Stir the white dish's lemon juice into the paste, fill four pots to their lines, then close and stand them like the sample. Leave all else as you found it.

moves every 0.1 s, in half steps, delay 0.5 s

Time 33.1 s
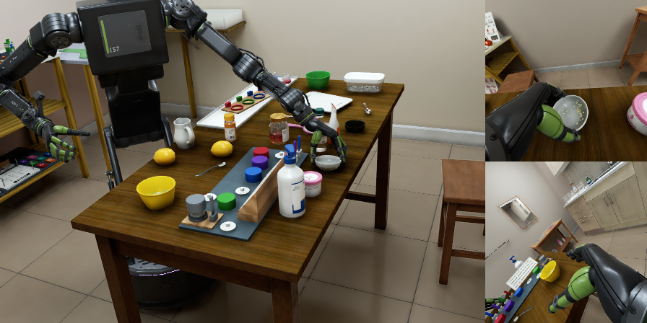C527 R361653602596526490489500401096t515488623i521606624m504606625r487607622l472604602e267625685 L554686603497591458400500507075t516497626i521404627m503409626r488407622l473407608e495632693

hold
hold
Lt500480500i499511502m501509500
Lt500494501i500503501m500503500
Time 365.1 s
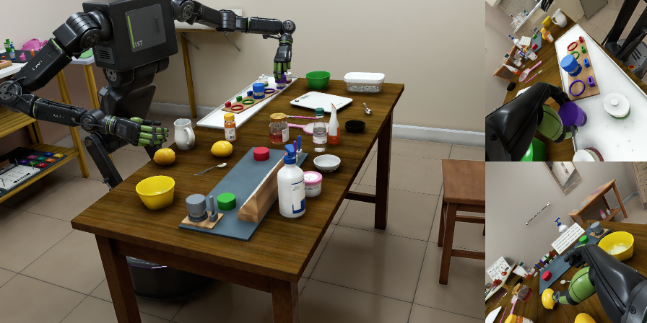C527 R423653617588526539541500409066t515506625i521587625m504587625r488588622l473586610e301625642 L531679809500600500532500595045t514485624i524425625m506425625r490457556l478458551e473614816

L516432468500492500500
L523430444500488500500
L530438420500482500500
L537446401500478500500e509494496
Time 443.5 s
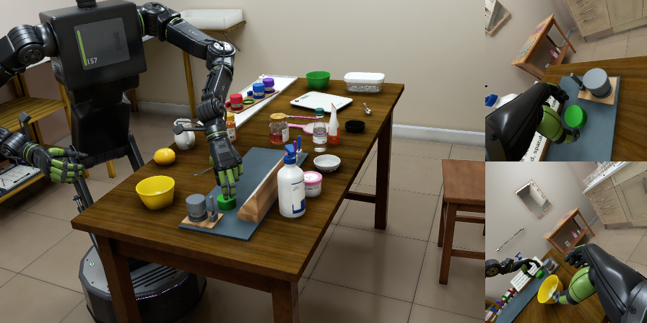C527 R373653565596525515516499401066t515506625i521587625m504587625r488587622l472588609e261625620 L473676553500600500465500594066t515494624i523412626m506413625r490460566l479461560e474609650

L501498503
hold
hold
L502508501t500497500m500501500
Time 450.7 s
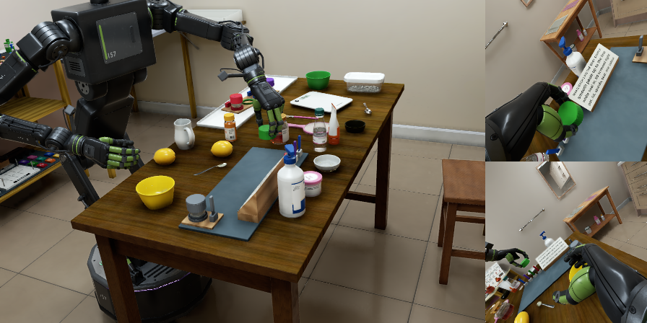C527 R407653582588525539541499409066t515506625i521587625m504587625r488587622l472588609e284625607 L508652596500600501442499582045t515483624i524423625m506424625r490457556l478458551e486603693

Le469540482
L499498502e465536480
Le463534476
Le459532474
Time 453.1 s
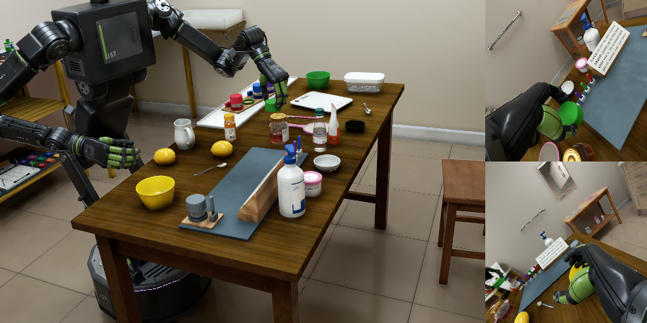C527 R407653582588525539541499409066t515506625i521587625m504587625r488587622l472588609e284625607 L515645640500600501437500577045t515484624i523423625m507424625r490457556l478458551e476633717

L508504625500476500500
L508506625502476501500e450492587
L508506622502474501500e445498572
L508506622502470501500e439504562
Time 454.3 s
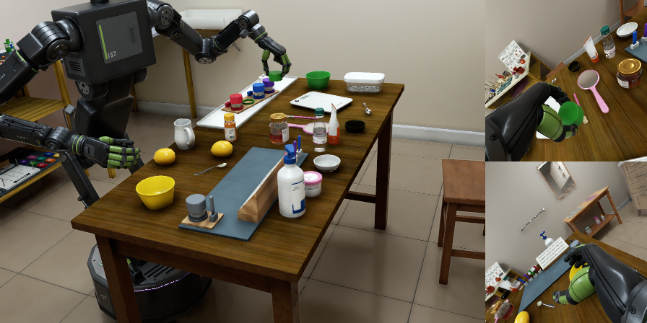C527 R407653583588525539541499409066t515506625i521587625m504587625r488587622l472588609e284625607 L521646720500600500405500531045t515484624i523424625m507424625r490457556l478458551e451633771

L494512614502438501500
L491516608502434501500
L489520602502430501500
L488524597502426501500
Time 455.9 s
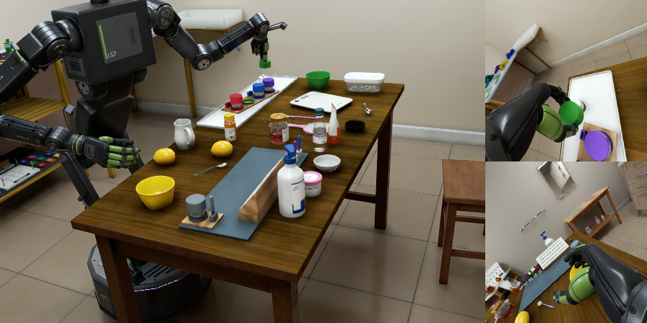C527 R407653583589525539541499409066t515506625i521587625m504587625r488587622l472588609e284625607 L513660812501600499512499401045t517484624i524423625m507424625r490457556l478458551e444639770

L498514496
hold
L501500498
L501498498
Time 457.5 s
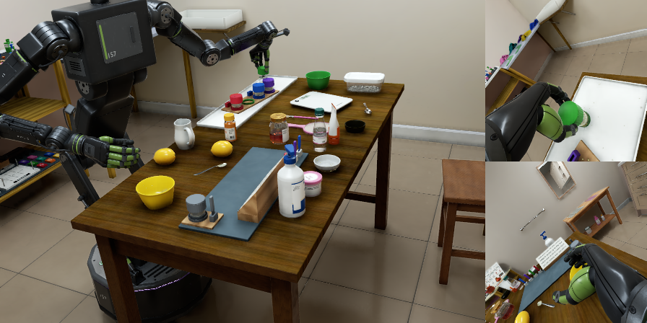C527 R407653583588525539541499409066t515506625i521587625m504587625r488587622l472588609e284625607 L511671823500600500544500410045t516483624i524423625m506424625r490457556l478458551e453635768

hold
hold
L499500497
L502504497
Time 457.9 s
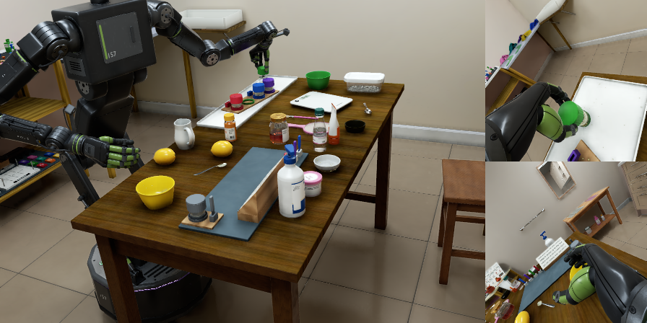C527 R407653583588525539541499409066t515506625i521587625m504587625r488587622l472588609e284625607 L511671823500600500544500410045t516483624i524423625m506424625r490457556l478458551e453635768

L502506497
L502506497
L502508497
L501508498
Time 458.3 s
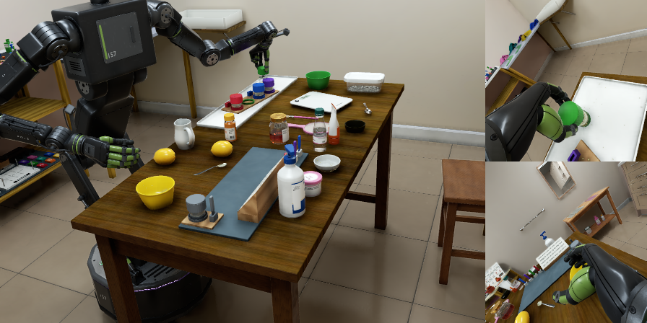C527 R407653583588525539541499409066t515506625i521587625m504587625r488587622l472588609e284625607 L511671823500600500544500410045t516483624i524423625m506424625r490457556l478458551e453635768

L498508499
L494506499
L493506500
L496508500
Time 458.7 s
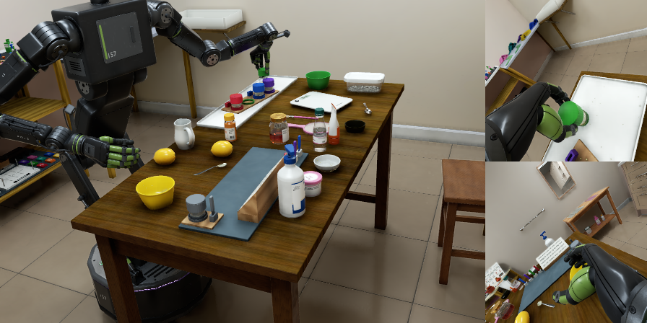C527 R407653583588525539541499409066t515506625i521587625m504587625r488587622l472588609e284625607 L512673823500600500544500410045t516483624i524423625m506424625r490457556l478458551e454635768

L499508497
L501508498
L501508498
L499508497
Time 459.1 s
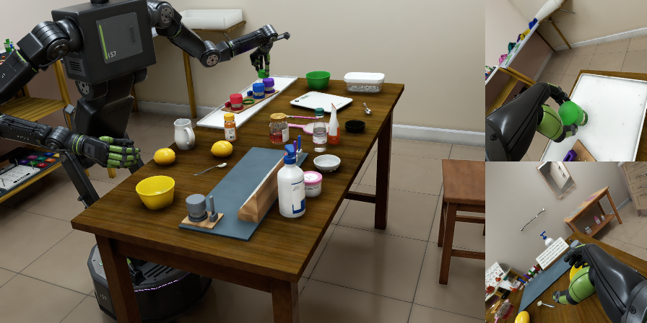C527 R407653583588525539541499409066t515506625i521587625m504587625r488587622l472588609e284625607 L512675823500600500544500410045t516483624i524423625m506424625r490457556l478458551e453635767

L499512497
L501498498
hold
hold
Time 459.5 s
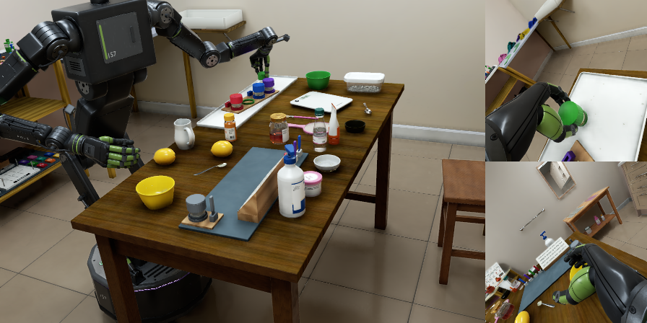C527 R407653583588525539541499409066t515506625i521587625m504587625r488587622l472588609e284625607 L511678823500600500544500410045t515483624i524424625m505424625r490457556l478458551e453636767

L500498500
hold
hold
hold
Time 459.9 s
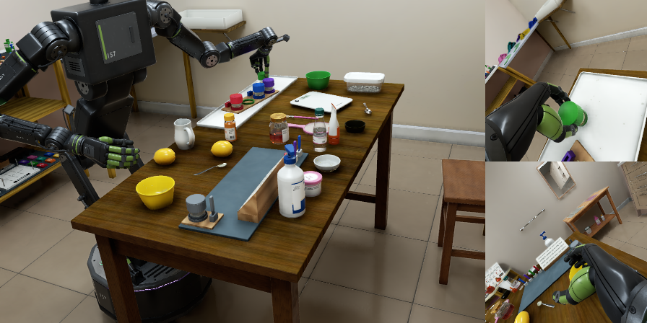C527 R406653583589525539541499409066t515506625i521587625m504587625r488587622l472588609e284625607 L511678823500600500544500410045t515483624i524424625m505424625r490457556l478458551e453636767

hold
hold
hold
hold
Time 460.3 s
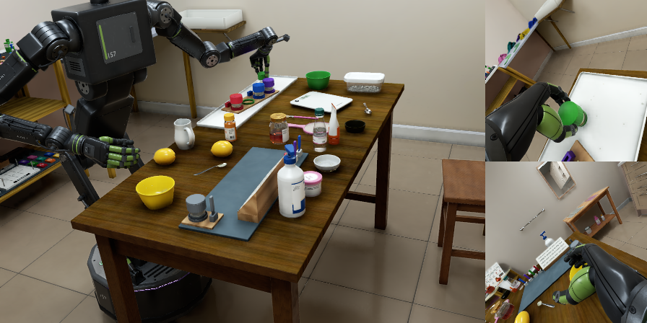C527 R407653583589525539541499409066t515506625i521587625m504587625r488587622l472588609e284625607 L511678823500600500544500410045t515483624i524424625m505424625r490457556l478458551e453636767

hold
hold
hold
L499500497500504500500
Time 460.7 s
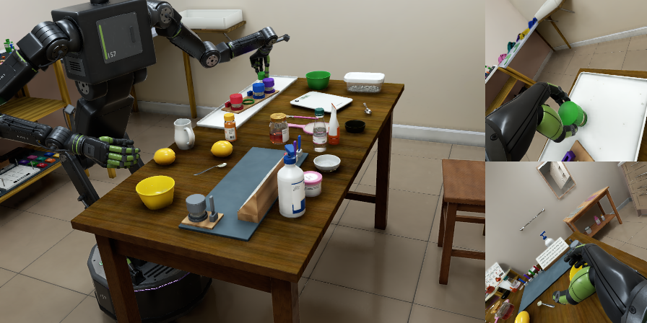C527 R407653583589525539541499409066t515506625i521587625m504587625r488587622l472588609e284625607 L511678823500600500544500410045t515483624i524424625m505424625r490457556l478458551e453636767

L499504497500526500500
L499508497500552500500
L499512497498574499500
L498514499498590499500
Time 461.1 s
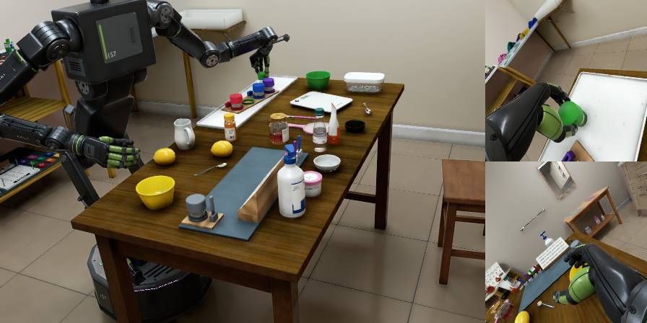C527 R407653583589525539541499409066t515506625i521587625m504587625r488587622l472588609e284625607 L511678823500600500544500410045t515483624i524424625m505424625r490457556l478458551e453636767

L497514498497596501500
L498516496499598502500
L498518496499598502500i496519496
L497518498497598501500
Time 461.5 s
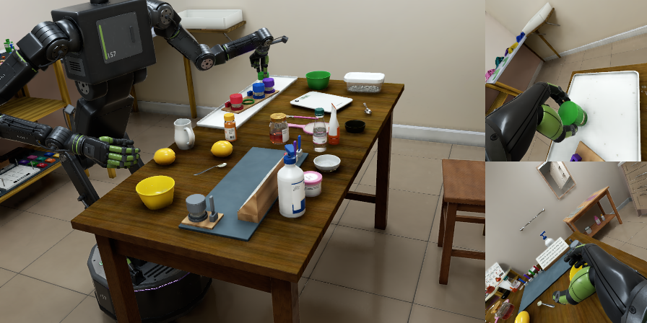C527 R407653583589525539541499409066t515506625i521587625m504587625r488587622l472588609e284625607 L511678823500600500520500402045t515483624i524424625m505424625r490457556l478458551e448639768

L497518498497596501500
L496518500497596501500
L496520500496598502500
L495520501498598503500
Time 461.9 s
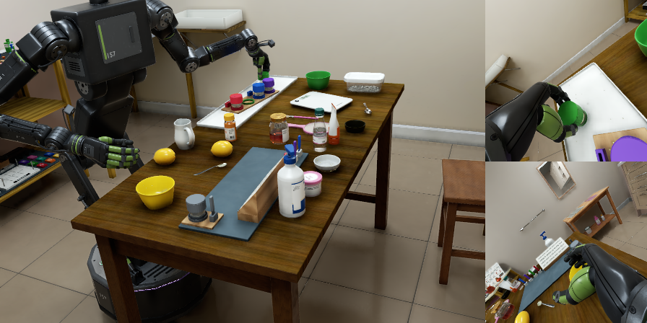C527 R406653583589525539541499409066t515506625i521587625m504587625r488587622l472588609e284625607 L511678823500600501452501412045t515483624i524423625m505424625r490457556l478458551e430641773

L495518501499598502500
L495518501499596502500
L495518501499584502500
L495518501499566502500
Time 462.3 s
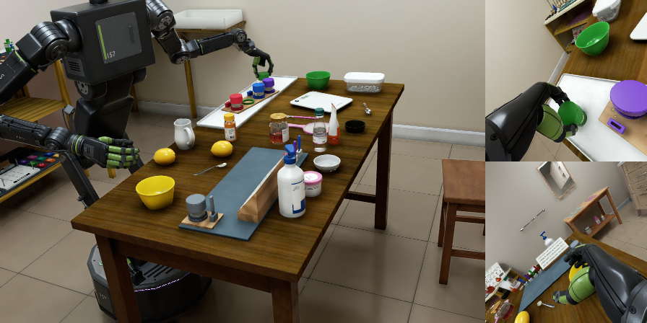C527 R406653583589525539541499409066t515506625i521587625m504587625r488587622l472588609e284625607 L511678823501600501406501465045t516483624i523423625m505424625r490457556l478458551e421634782

L495518501499540502500t500465489m502517495
hold
L493516500
hold
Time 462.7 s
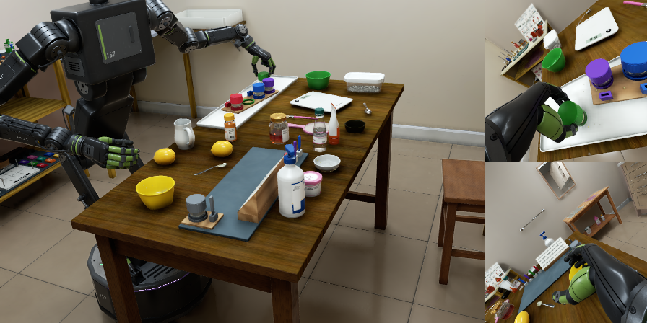C527 R406653583589525539541499409066t515506625i521587625m504587625r488587622l472588609e284625607 L512678823501600501404501527045t516483624i523423625m505425624r490457556l478458551e430624788

hold
hold
hold
hold
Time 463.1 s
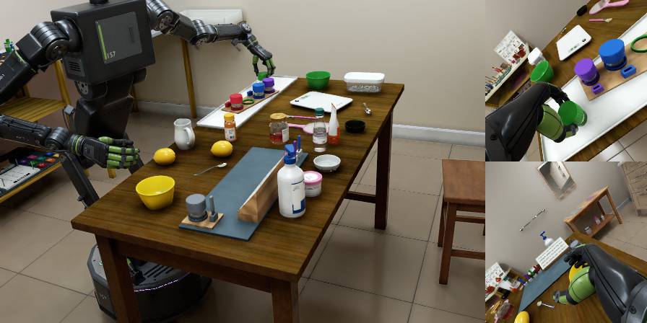C527 R406653583589525539541499409066t515506625i521587625m504587625r488587622l472588609e284625607 L512679823502600500417502555045t516483624i523423625m506425624r490457556l478458551e443617788

hold
hold
hold
hold
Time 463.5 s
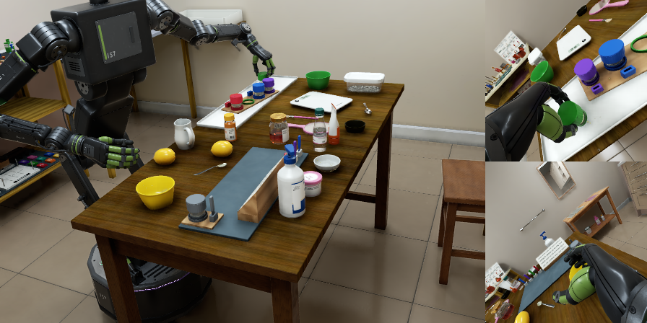C527 R406653583589525539541499409066t515506625i521587625m504587625r488587622l472588609e284625607 L512679823502600500417502555045t515483624i523423625m506424624r490457556l478458551e442617788

hold
hold
L495500501
L495486501500496504500
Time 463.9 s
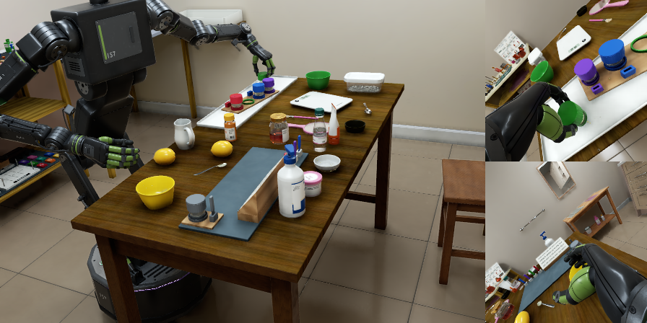C527 R406653583589525539541499409066t515506625i521587625m504587625r488587622l472588609e284625607 L512679823502600500417502555045t515483624i523423625m506424624r490457556l478458551e442617788

L498486499501470503500
L500490496502442501500
L497496494502420501500e418562482
L500494493500408500500e440576460
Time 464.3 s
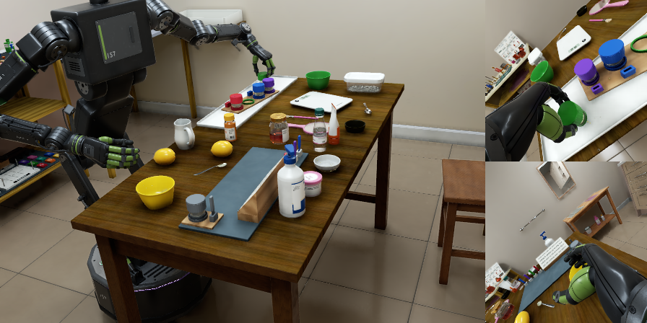C527 R406653583589525539541499409066t515506625i521587625m504587625r488587622l472588609e284625607 L512679823502600500417502555045t515483624i523423625m506424624r490457556l478458551e442617788

L503496495501402498500e460570454
L505498496501402498500
L503498495500400500500
L502498497500394500500e524544454
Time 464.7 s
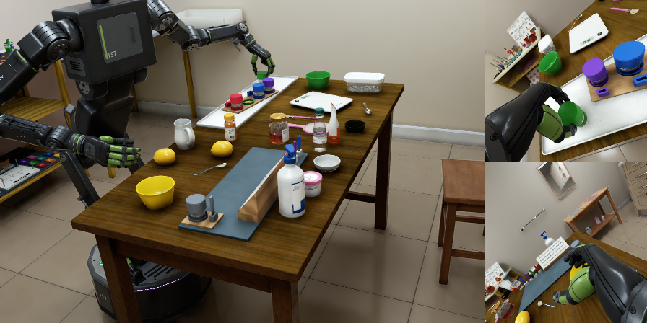C527 R407653583588525539541499409066t515506625i521587625m504587625r488587622l472588609e284625607 L511677824499600500404499529045t514483624i523423625m506424625r490457556l478458551e432622789

L502496497502390501500
L502498497501388503500t504465490
L504496498501388503500
L503498499501388503500
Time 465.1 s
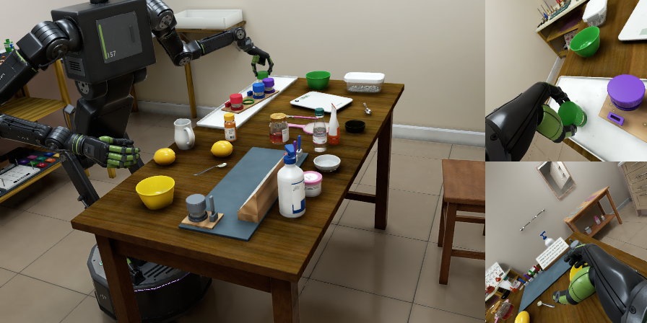C527 R407653583588525539541499409066t515506625i521587625m504587625r488587622l472588609e284625607 L511677823500600500409500459045t514483624i523423625m506424625r490457556l478458551e422635781

L501496498501394503500
L501496498501408503500
L498500499501434503500
L498510499501468503500
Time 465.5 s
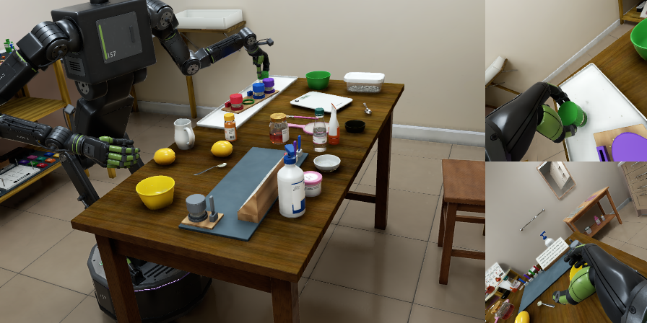C527 R407653583589525539541499409066t515506625i521587625m504587625r488587622l472588609e284625607 L511677823501600499467500406045t514483624i523423625m506424625r490457556l478458551e431644770

L498514499
hold
hold
hold
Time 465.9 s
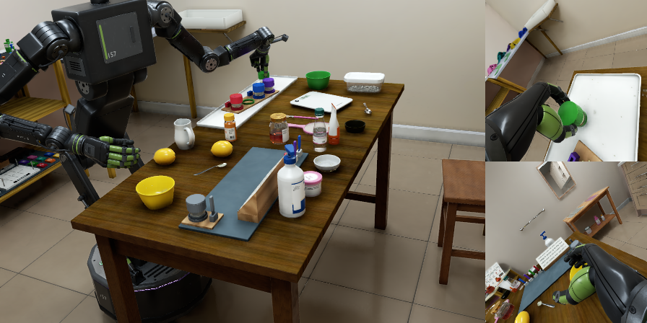C527 R407653583589525539541499409066t515506625i521587625m504587625r488587622l472588609e284625607 L511677823501600499531499405045t514484624i523423625m506424625r490457556l478458551e451640763

L498506499499504502500
L498510499499524502500
L498512499499550502500
L497514498497574501500
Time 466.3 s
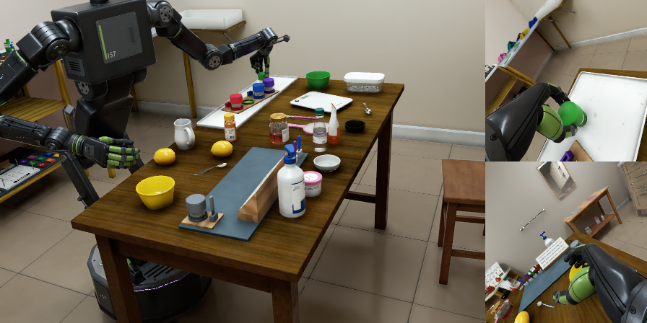C527 R406653583589525539541499409066t515506625i521587625m504587625r488587622l472588609e284625607 L511678823501600500545500411045t514484624i523424625m506424625r490457556l478458551e455638762

L497516498497590501500
L498516499497598501500
L497518498497598501500
L497520498497598501500
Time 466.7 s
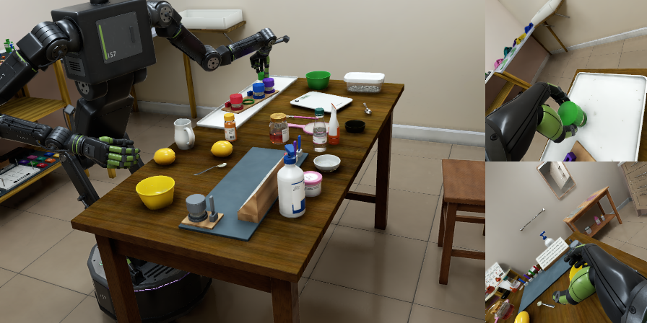C527 R407653583589525539541499409066t515506625i521587625m504587625r488587622l472588609e284625607 L511678823500600501534501406045t514484624i523424625m506424625r490457556l478458551e454639763

L496520500496598502500
L496520500496600502500
L496520500498600503500
L493520500499598502500
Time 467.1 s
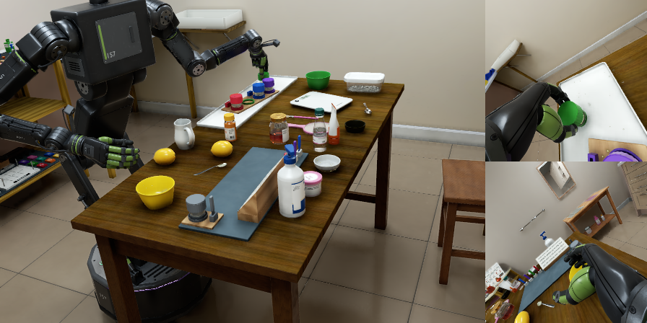C527 R406653583589525539541499409066t515506625i521587625m504587625r488587622l472588609e284625607 L511679823501600501470501405045t515484624i523424625m506425624r490457556l478458551e438645766

L493518500498598503500
L495518501498598503500
L494520503498598503500
L494518503499586502500m501516496
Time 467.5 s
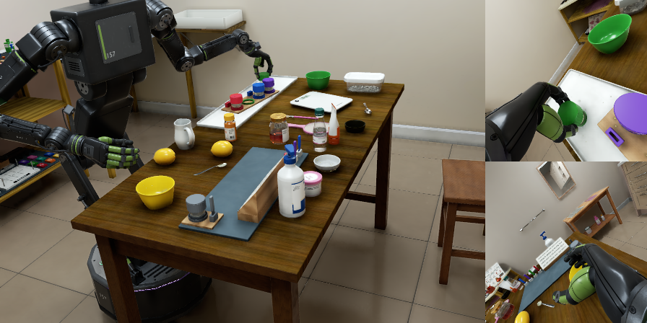C527 R406653583589525539541499409066t515506625i521587625m504587625r488587622l472588609e284625607 L511679823501600501415501447045t515484624i523424625m506425624r490457556l478458551e425641775

L494518503499570502500
L492516502501542503500t502463489i499520496m500519495
L492516502501516503500
hold
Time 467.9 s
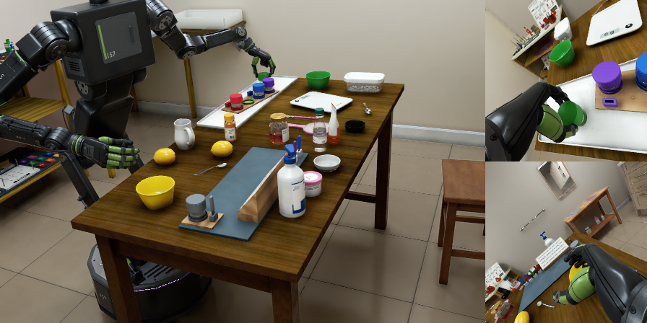C527 R406653583589525539541499409066t515506625i521587625m504587625r488587622l472588609e284625607 L512679823501600501400501507045t516484624i523424625m506425624r490457556l478458551e427630785

hold
hold
hold
hold
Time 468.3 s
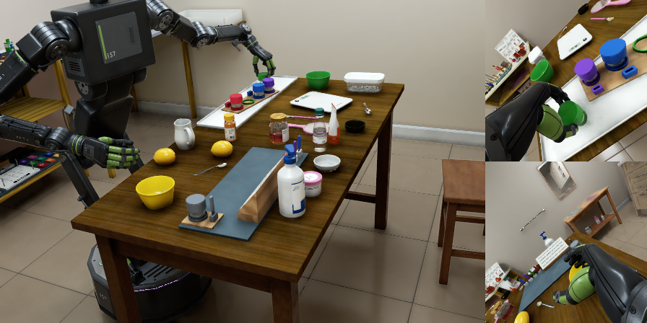C527 R406653583589525539541499409066t515506625i521587625m504587625r488587622l472588609e284625607 L512679823502600500416501555044t516484624i525424625m506425624r490457556l478458551e443619787

hold
hold
hold
hold
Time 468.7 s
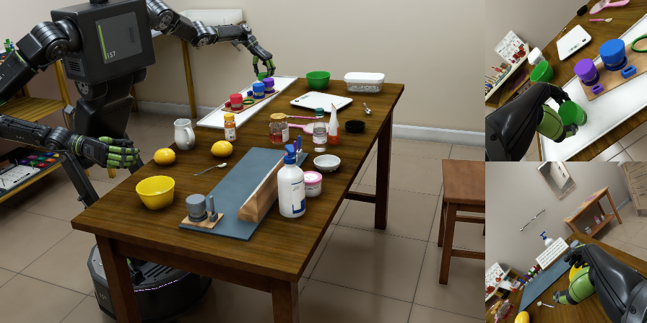C527 R406653583589525539541499409066t515506625i521587625m504587625r488587622l472588609e284625607 L512679823502600499417502555044t516484624i525424625m506425624r490457556l478458551e444618787

hold
hold
hold
hold
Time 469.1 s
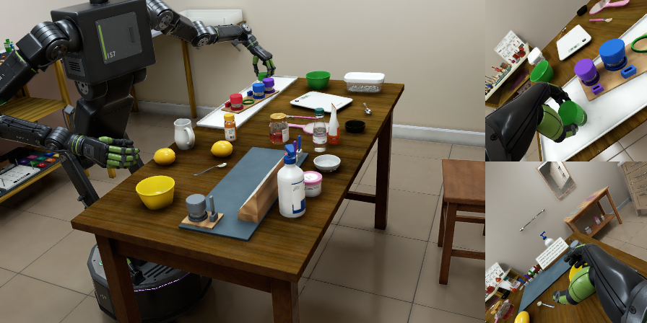C527 R406653583589525539541499409066t515506625i521587625m504587625r488587622l472588609e284625607 L512679823502600499417502555044t516484624i525424625m506425624r490457556l478458551e444618787

hold
hold
hold
Le507508492
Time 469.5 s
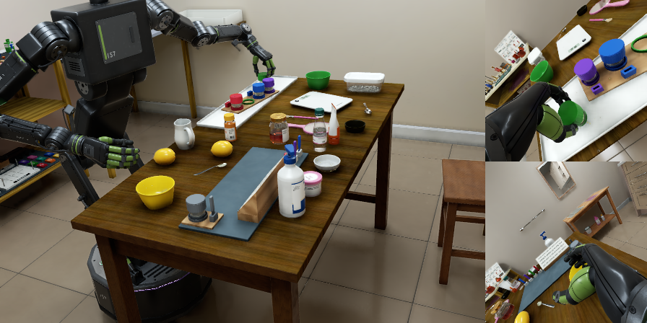C527 R406653583589525539541499409066t515506625i521587625m504587625r488587622l472588609e284625607 L512679823502600499417502555044t516484624i525424625m506425624r490457556l478458551e444618787

L493516500e512516486
Le514520483
Le516518484
Le518514485
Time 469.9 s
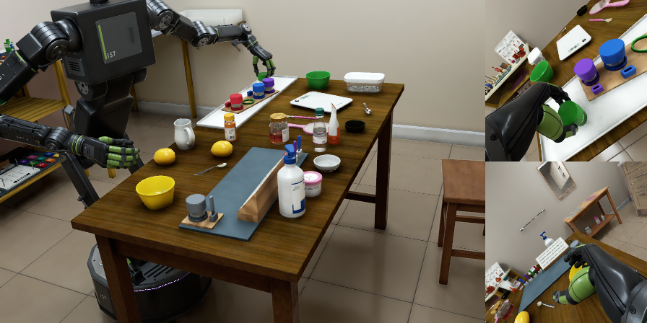C527 R406653583589525539541499409066t515506625i521587625m504587625r488587622l472588609e284625607 L512679823502600499417502555044t516484624i525424625m506425624r490457556l478458551e444618787

L496516500e522510483
Le523508484
Le523506484
Le522502485
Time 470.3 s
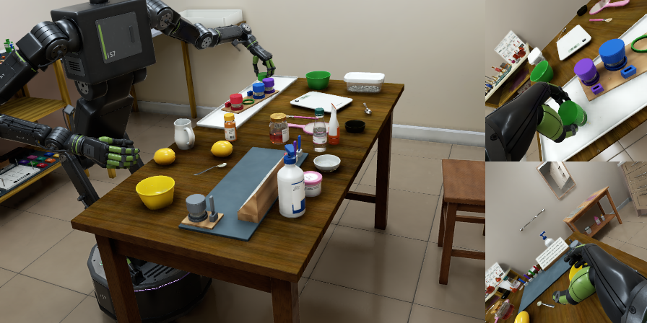C527 R406653583589525539541499409066t515506625i521587625m504587625r488587622l472588609e284625607 L512679823502600499416502555044t516484624i525424625m506425624r490457556l478458551e446620785

L496516500502502504500e522500485
Le523500488
L497514498501502503500e520498489
L497506498e512500491
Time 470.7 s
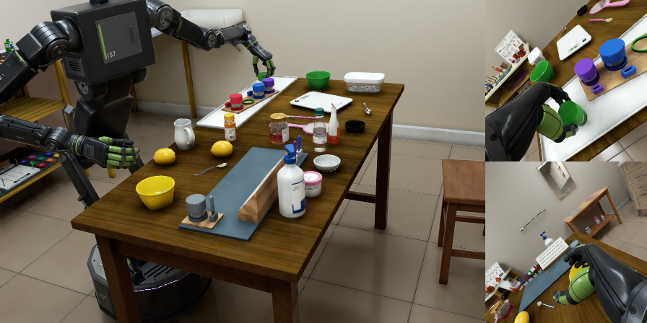C527 R406653583589525539541499409066t515506625i521587625m504587625r488587622l472588609e284625607 L512679823502600499416502555044t516484624i525424625m506425624r490457556l478458551e450622781

L497492498e505508491
L497472494
L500448484502500501500
L501428466502498501500
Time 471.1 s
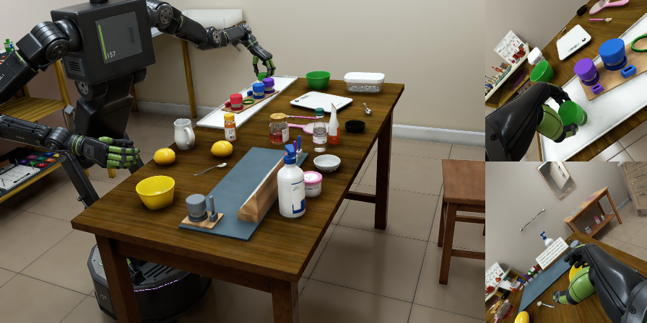C527 R406653583589525539541499409066t515506625i521587625m504587625r488587622l472588609e284625607 L511679824502600500416502555044t516484624i525424625m506425624r490457556l478458551e455622778

L502418445
L504414429500496500500
L505412420500494500500
L505416420500494500500e481534477
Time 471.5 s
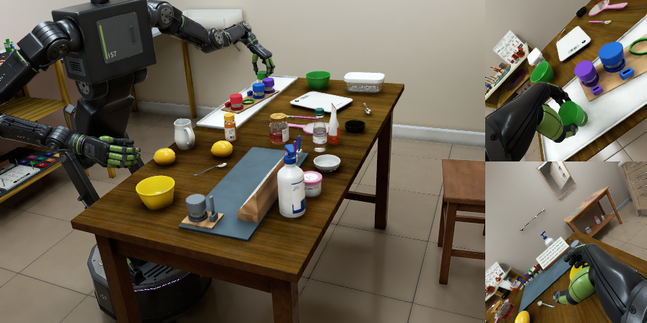C527 R407653583588526539541499409066t515506625i521587625m504587625r488587622l472588609e284625607 L511676823500600500417501555044t516484624i525424625m506425625r490457556l478458551e457624776

L503420423498494499500t504463489e444534516
L498424423497494501500e440522532
L500418417497494501500e453506533
L501416410497494501500e467494534
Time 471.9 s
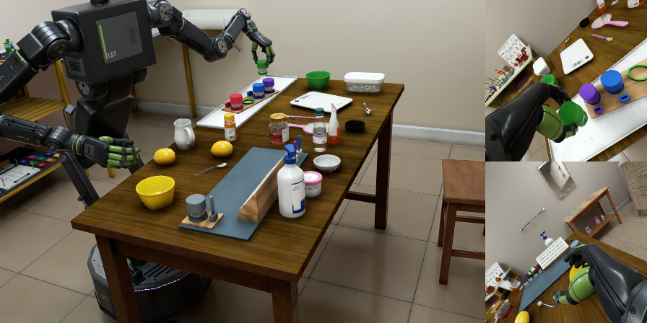C527 R407653583588525539541499409066t515506625i521587625m504587625r488587622l472588609e284625607 L511661813500600501415500553044t516484624i525424625m506425625r490457556l478458551e461631765

L501420406497494501500e472486537
L501432399497494501500e471480541
L498448392498494499500e469478542
L492462387498494499500e484486523
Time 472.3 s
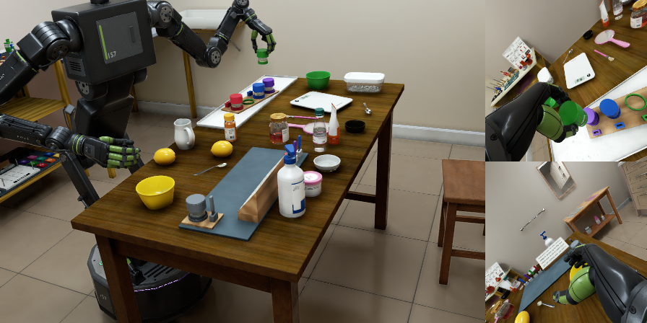C527 R407653583589525539541499409066t515506625i521587625m504587625r488587622l472588609e284625607 L512642794500600501412500548044t517484624i525424625m506425625r490457556l478458551e453637765

L489474380497494501500
L489478376497492501500
L491480377498492499500
R510494499500498500500 L488480377500494500500
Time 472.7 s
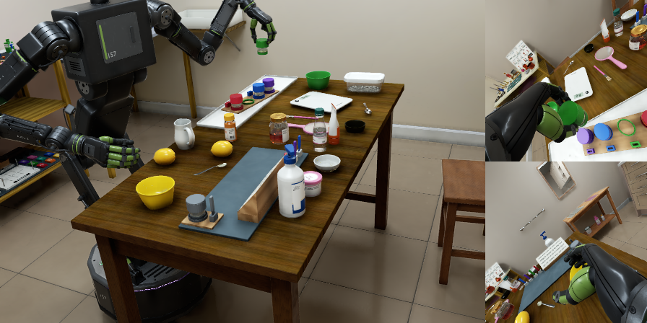C527 R407653583589525539541499409066t515506625i521587625m504587625r488587622l472588609e284625607 L512628777500600501411500545044t517484624i525424625m506425625r490457556l478458551e447635773

R528486504501494498500 L482482379499494502500
R552476509502490497500 L480482380497494501500
R576466512503486495500 L478482379498494499500
R588464516503484495500 L478482386500494500500
